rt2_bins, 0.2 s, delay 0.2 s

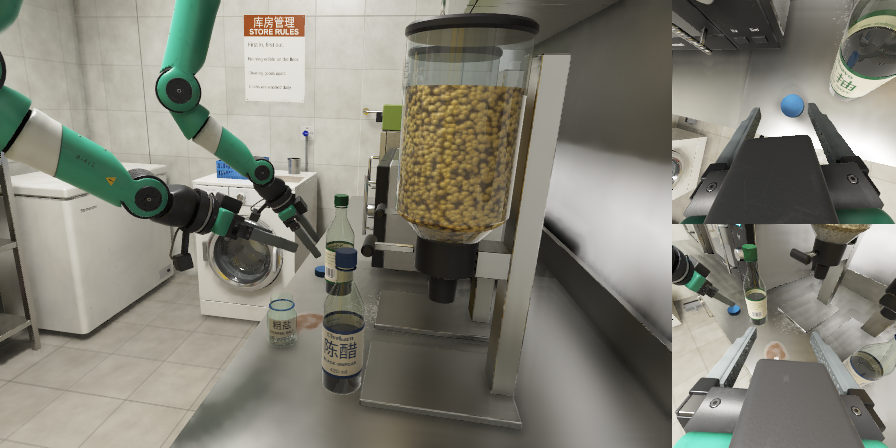R 178 0 195, 60 67 -44, 75 -67 0, 80. L 178 316 83, 49 32 -81, 25 -94 -22, 69. Base. Camera 404 -693 431, -16 95 -27, 98 18 3

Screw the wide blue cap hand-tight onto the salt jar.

0 128 128 128 128 128 128 0 128 128 128 128 128 128 34 128 128 128
